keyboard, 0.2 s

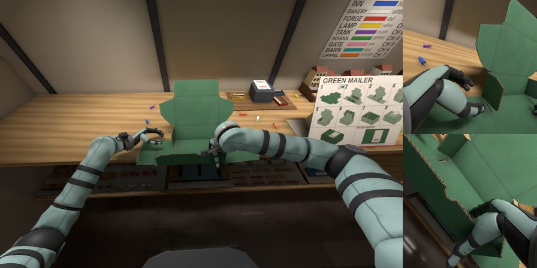R 56 490 338, 1 99 -17, -20 16 97, 81, tips 12 -16 99, 18 88 105, 3 90 105. L -174 467 417, 91 41 2, 6 -7 -100, 39, tips 13 -14 104, 18 -66 105, 4 -65 105. Base. Head -3 39. Camera 1363, 1 72 69, 100 -1 0

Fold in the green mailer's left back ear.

R> x3 L> a13 s39 i3 j5 z17 middle 0 -3 0
